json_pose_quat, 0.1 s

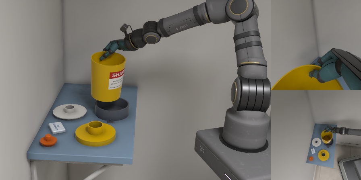R 398 -448 204, 78 2 -63, -2 -100 -5, 0, tips 12 34 104, 18 40 105, 4 45 105. Base. Camera 748 865 652, -32 -86 -39, -94 33 4
{"arm": {"position": [0.398, -0.448, 0.204], "rotation": [0.019, -0.902, 0.021, -0.430], "gripper": 0.000, "thumb": [0.012, 0.034, 0.104], "index": [0.018, 0.040, 0.105], "middle": [0.004, 0.045, 0.105]}, "base": [0.000, 0.000, 0.000]}

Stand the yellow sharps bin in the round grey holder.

{"arm": {"position": [0.401, -0.444, 0.202], "rotation": [0.051, -0.900, -0.036, -0.432], "thumb": [0.024, 0.078, 0.067], "index": [0.013, 0.008, 0.081], "middle": [0.005, 0.024, 0.091]}}
